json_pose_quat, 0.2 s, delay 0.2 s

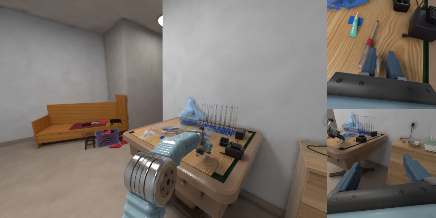R 316 -256 170, 90 44 -7, 44 -86 26, 94. L 674 351 48, 76 9 -64, 12 -99 0, 25. Camera 37 66 420, 69 70 -18, 71 -70 0
{"right": {"position": [0.316, -0.256, 0.170], "rotation": [0.063, -0.684, -0.258, -0.679], "gripper": 0.094}, "left": {"position": [0.674, 0.351, 0.048], "rotation": [0.025, -0.904, -0.055, -0.424], "gripper": 0.025}}

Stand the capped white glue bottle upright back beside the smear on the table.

{"left": {"position": [0.673, 0.350, 0.045], "rotation": [0.027, -0.904, -0.060, -0.422]}}
